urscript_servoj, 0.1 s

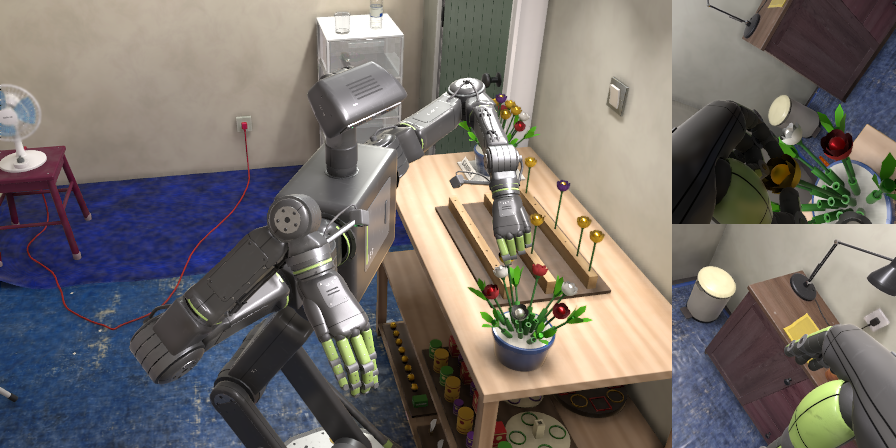R joints 92 112 -32 128 -82 113 -132, 200 -460 433, -1 0 -100, 82 -57 0, 96, tips 15 -12 123, 21 106 124, 4 106 125, -13 107 122, -28 104 102. L joints 116 67 -112 136 95 -40 -13, 358 129 255, 24 -5 -97, -21 97 -10, 15, tips 17 -24 106, 17 -66 108, 6 -44 73, -10 -40 65, -22 -39 58. Torso joints 448. Base. Camera 472 -1177 1149, -31 79 -53, 93 36 -2
servoj([1.5983, 1.9611, -0.5654, 2.2420, -1.4300, 1.9691, -2.3114]) # right
rq_move(0) # right
set_thumb([0.015, -0.012, 0.123]) # right
set_index([0.021, 0.106, 0.124]) # right
set_middle([0.004, 0.106, 0.125]) # right
set_ring([-0.013, 0.107, 0.122]) # right
set_little([-0.028, 0.104, 0.102]) # right
servoj([2.0322, 1.1692, -1.9588, 2.3751, 1.6506, -0.6996, -0.2284]) # left
rq_move(214) # left
set_thumb([0.017, -0.024, 0.106]) # left
set_index([0.017, -0.066, 0.108]) # left
set_middle([0.006, -0.044, 0.073]) # left
set_ring([-0.010, -0.040, 0.065]) # left
set_little([-0.022, -0.039, 0.058]) # left
set_torso([0.448])
set_base([0.000, 0.000, 0.0000])

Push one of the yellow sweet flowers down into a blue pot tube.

servoj([2.0212, 1.1660, -1.9639, 2.3732, 1.6340, -0.6901, -0.2245]) # left
rq_move(216) # left
set_thumb([0.017, -0.025, 0.106]) # left
set_index([0.017, -0.065, 0.107]) # left
set_middle([0.006, -0.044, 0.072]) # left
set_little([-0.021, -0.040, 0.058]) # left
